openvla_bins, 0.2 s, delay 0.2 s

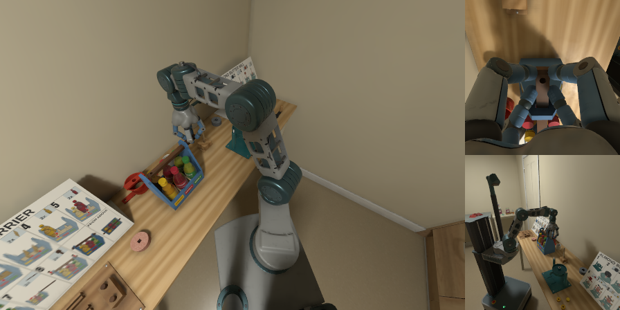R -185 -82 698, 2 61 79, 21 77 -60, 26, tips 0 -22 156, 23 0 156, 0 23 156, -22 0 156. Base. Camera 733, 0 -60 -80

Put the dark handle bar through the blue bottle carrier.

126 131 126 127 128 128 17 128 128 128 128 128 128 129 128 128 128 128 128 128 128 128
